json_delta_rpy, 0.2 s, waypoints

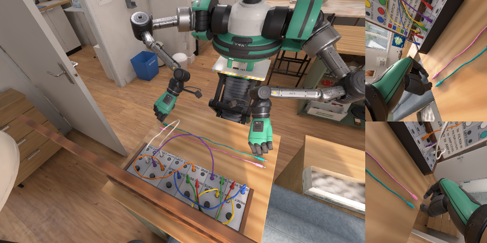R 453 -231 70, -1 -39 -92, 100 0 0, 8, tips 15 31 124, 16 63 125, 6 44 74, -10 40 66, -22 39 59. L 454 205 67, -1 39 -92, -100 0 1, 7, tips 15 -31 124, 15 -62 125, 7 -44 75, -10 -40 66, -21 -39 59. Base. Camera 877 145 635, -57 -37 -73, -46 88 -8

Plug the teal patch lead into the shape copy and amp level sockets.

{"right": {"position": {"x": -5.4, "y": -1.2, "z": -9.0}, "rotation": {"roll": -2.8, "pitch": -0.2, "yaw": 0.0}, "thumb": {"thumb_x": 0.0, "thumb_y": -0.5, "thumb_z": -0.1}, "index": {"index_x": -0.1, "index_y": 0.1, "index_z": 0.0}, "middle": {"middle_x": -0.1, "middle_y": 0.3, "middle_z": -0.2}, "ring": {"ring_x": -0.1, "ring_y": -0.3, "ring_z": -0.4}, "little": {"little_x": 0.3, "little_y": -0.8, "little_z": -0.3}}, "left": {"position": {"x": -3.0, "y": 7.5, "z": -3.0}, "rotation": {"roll": 2.5, "pitch": -0.1, "yaw": -1.0}, "grip": 0.08, "thumb": {"thumb_x": -0.3, "thumb_y": -0.2, "thumb_z": 0.8}, "index": {"index_x": -0.2, "index_y": -0.1, "index_z": 0.0}, "little": {"little_x": -0.6, "little_y": 0.1, "little_z": 0.1}}, "base": {"forward": 0.1, "left": 0.0, "turn_left": 0.0}}
